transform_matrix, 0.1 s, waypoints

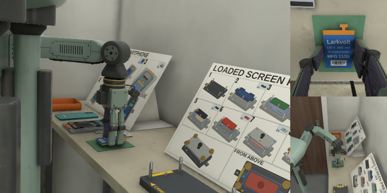R 443 -307 28, 0 0 -100, -92 -39 0, 54. Base. Camera -461 -249 333, 97 -16 -19, -15 -99 8
matrix: 0.395 -0.919 0.001 0.443 -0.919 -0.395 0.000 -0.307 0.000 -0.001 -1.000 0.028; gripper: 0.054
base: 0.000 0.000 0.000

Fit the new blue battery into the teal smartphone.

matrix: 0.395 -0.919 0.000 0.443 -0.919 -0.395 -0.002 -0.307 0.002 0.000 -1.000 0.029; gripper: 0.048
